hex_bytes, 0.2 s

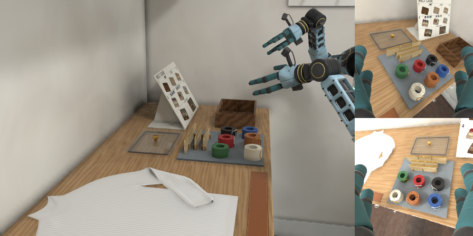R 401 211 1656, -84 50 -21, -9 27 96, 112, tips 19 -66 131, 19 66 131, -19 66 131, -19 -66 131. L 298 273 1276, -57 30 77, 73 -25 64, 112, tips 19 66 131, 19 -66 131, -19 -66 131, -19 66 131. Base. Camera 629, 0 30 95, 100 0 0

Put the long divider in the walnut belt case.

8047F780E8008008000008008008008008008008008008008008008007FF7EF801800800800000800800800800800800800800800800800800A6998379A
